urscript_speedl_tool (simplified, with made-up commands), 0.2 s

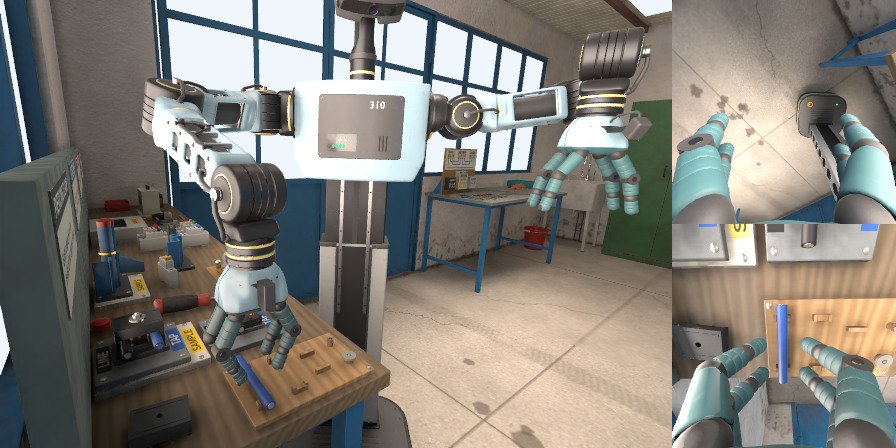R -100 273 387, 0 100 0, 81 0 59, 34, tips 18 -25 131, 19 25 131, -19 25 131, -19 -25 131. L 402 74 536, 0 100 0, -100 0 5, 112, tips 19 66 131, 19 -66 131, -19 -66 131, -19 66 131. Base. Camera 327, 1 22 98, 100 -3 0

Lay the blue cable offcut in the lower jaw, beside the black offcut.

right: speedl(in_tool([-0.002, 0.000, 0.007, 0.00, 0.00, 0.00]), a=5)
right: rq_move(175)
right: set_thumb([0.000, 0.000, 0.000])
right: set_index([0.000, 0.000, 0.000])
right: set_middle([0.000, 0.000, 0.000])
right: set_ring([0.000, 0.000, 0.000])
left: speedl(in_tool([0.000, 0.000, 0.000, 0.00, 0.00, 0.00]), a=5)
left: rq_move(0)
left: set_thumb([0.000, 0.000, 0.000])
left: set_index([0.000, 0.000, 0.000])
left: set_middle([0.000, 0.000, 0.000])
left: set_ring([0.000, 0.000, 0.000])
set_base([0.000, 0.000, 0.00])
